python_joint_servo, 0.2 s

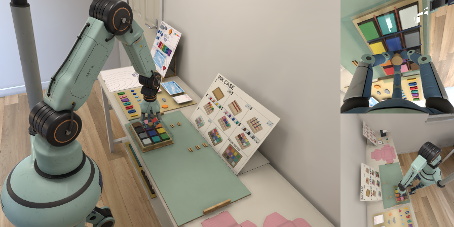R joints -24 29 119 -7 26 -103, 370 173 75, 0 -1 -100, -69 73 0, 18, tips 0 -17 146, 14 9 146, -15 9 146. Torso joints 290. Base. Camera 12 -705 836, 38 71 -59, 90 -44 4
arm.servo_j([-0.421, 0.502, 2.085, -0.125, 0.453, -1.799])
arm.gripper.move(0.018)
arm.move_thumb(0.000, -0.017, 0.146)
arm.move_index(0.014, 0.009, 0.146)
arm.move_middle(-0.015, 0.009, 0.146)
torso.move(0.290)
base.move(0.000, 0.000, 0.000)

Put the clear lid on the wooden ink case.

arm.servo_j([-0.421, 0.511, 2.086, -0.127, 0.442, -1.796])
arm.gripper.move(0.004)
arm.move_thumb(0.000, 0.005, 0.133)
arm.move_index(-0.012, -0.009, 0.127)
arm.move_middle(0.012, -0.007, 0.127)
